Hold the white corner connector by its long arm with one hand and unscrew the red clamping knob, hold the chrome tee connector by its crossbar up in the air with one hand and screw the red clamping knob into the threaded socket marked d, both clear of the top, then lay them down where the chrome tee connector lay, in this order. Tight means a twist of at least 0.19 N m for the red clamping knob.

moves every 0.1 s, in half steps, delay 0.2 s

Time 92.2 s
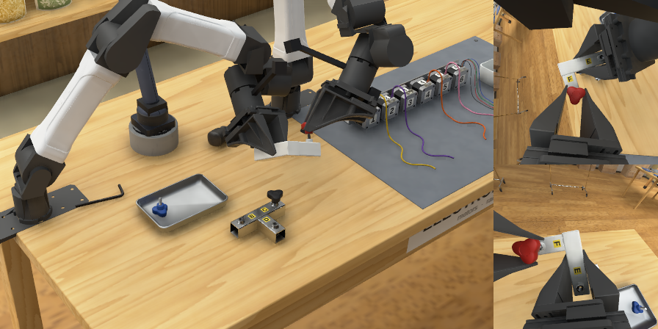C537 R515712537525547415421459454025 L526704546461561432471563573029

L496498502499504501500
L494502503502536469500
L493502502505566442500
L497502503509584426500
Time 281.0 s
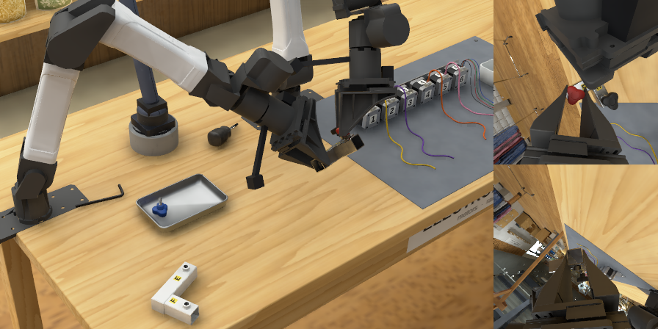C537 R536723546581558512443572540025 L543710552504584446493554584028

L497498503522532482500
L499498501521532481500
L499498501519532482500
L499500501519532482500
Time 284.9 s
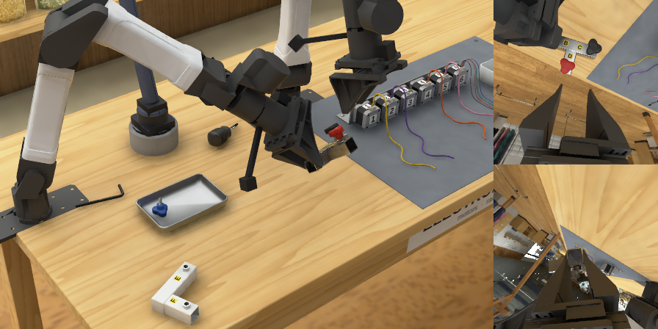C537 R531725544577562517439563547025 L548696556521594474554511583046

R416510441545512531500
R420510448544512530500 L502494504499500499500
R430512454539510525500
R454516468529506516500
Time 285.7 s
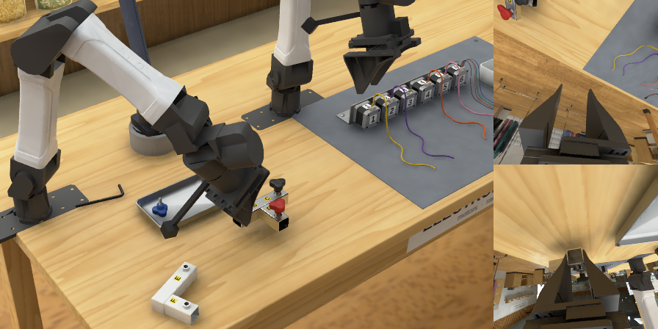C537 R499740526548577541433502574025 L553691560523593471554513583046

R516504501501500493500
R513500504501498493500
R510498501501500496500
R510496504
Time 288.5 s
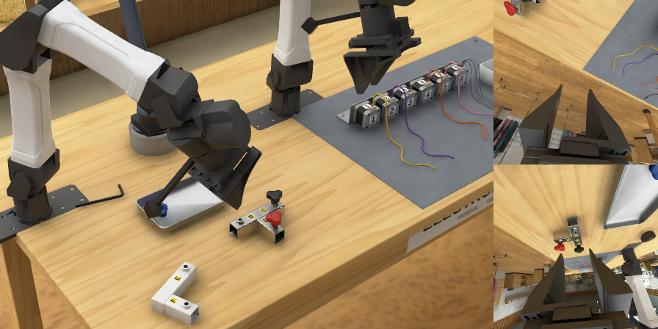C537 R493725522547577542433501574046 L553691560523593471554513583046

hold
hold
hold
hold
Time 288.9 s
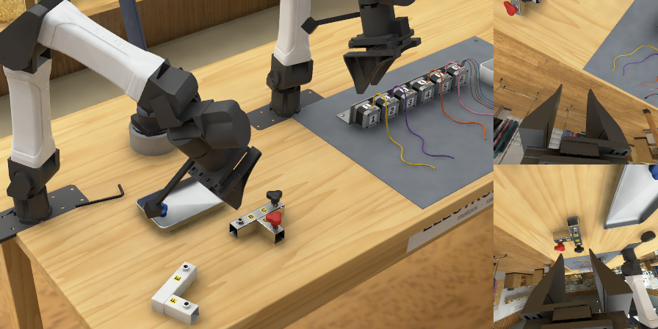C537 R493725522547577542433501574046 L553691560523593471554513583046

hold
hold
hold
hold
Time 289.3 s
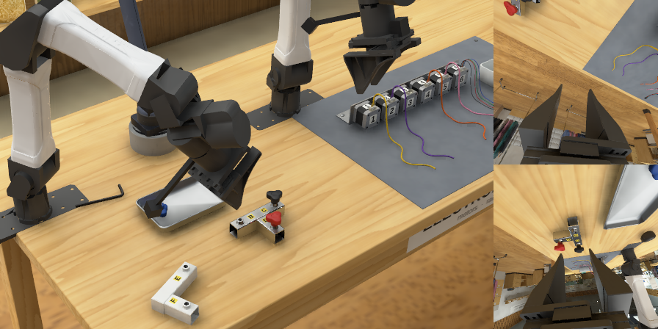C537 R493725522547577542433501574046 L553691560523593471554513583046

done
